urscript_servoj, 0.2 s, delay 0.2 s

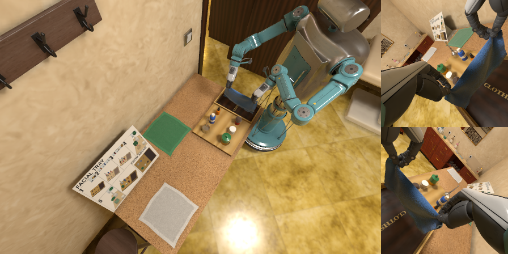R joints 51 15 -41 91 47 -80 -4, 523 -39 214, -1 0 -100, 63 78 0, 0, tips 19 43 123, 21 57 126, 5 51 123. L joints 71 27 -84 125 36 -115 112, 405 109 213, 0 1 -100, -90 -45 0, 0, tips 14 -45 122, 22 -54 125, 2 -51 123. Torso joints 389. Base. Camera 993 707 1223, -12 -45 -89, -97 25 1
servoj([0.8888, 0.2642, -0.7176, 1.5964, 0.8153, -1.3984, -0.0778]) # right
rq_move(255) # right
set_thumb([0.019, 0.043, 0.123]) # right
set_index([0.021, 0.057, 0.126]) # right
set_middle([0.005, 0.051, 0.123]) # right
servoj([1.2319, 0.4751, -1.4656, 2.1824, 0.6239, -2.0103, 1.9486]) # left
rq_move(255) # left
set_thumb([0.014, -0.045, 0.122]) # left
set_index([0.022, -0.054, 0.125]) # left
set_middle([0.002, -0.051, 0.123]) # left
set_torso([0.389])
set_base([0.000, 0.000, 0.0000])

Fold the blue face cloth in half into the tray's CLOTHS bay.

servoj([0.8931, 0.2493, -0.7282, 1.5332, 0.8423, -1.3582, -0.1585]) # right
set_thumb([0.020, 0.075, 0.104]) # right
set_index([0.019, 0.031, 0.112]) # right
set_middle([0.005, 0.043, 0.119]) # right
servoj([1.2517, 0.4492, -1.5218, 2.1527, 0.6454, -2.0121, 2.0460]) # left
set_thumb([0.020, -0.076, 0.104]) # left
set_index([0.019, -0.030, 0.112]) # left
set_middle([0.004, -0.042, 0.118]) # left
set_base([0.000, 0.000, -0.0001])
